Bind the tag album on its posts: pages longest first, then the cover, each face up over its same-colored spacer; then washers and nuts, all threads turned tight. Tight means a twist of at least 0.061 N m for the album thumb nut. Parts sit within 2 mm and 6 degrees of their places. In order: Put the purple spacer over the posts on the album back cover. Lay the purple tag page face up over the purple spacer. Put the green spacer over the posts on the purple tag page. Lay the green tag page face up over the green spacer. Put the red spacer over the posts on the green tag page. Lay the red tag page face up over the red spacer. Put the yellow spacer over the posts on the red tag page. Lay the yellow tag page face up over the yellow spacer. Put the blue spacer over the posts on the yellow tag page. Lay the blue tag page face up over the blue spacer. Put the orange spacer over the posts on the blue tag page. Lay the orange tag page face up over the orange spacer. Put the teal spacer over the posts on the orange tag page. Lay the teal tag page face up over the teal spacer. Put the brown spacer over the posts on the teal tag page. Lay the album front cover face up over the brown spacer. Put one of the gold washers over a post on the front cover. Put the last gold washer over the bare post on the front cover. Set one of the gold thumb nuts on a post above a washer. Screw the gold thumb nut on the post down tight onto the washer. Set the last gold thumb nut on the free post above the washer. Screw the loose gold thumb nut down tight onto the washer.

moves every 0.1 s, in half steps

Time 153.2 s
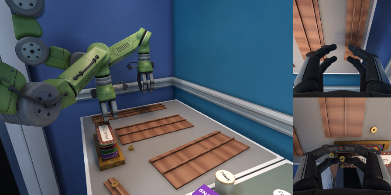C519 R460579412504600502538500407006t518487630i518509629m482513630r482487630e436534339 L496565470500600500463500593028t518522646i518478646m482478646r482522646e431524436

R499512498
R499508498
Rm500497499
hold
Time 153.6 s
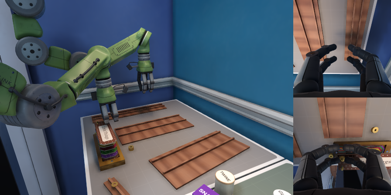C519 R460581412504600502538500407006t518487630i518509629m482513630r482486630e436535339 L496565471500600500463500593028t518522646i518478646m482478646r482522646e431524436

hold
hold
Rt500494501i500510502m500506500r500494501
Rt500492501i500511502m500510500r500491501
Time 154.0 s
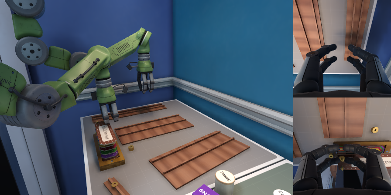C519 R460581412504600502538500407009t518486630i518511629m482513630r482486630e436535339 L496565470500600500463500593028t518522646i518478646m482478646r482522646e431524436

hold
Ri500505500m500504500r500496500
hold
Rm500499500r500501500
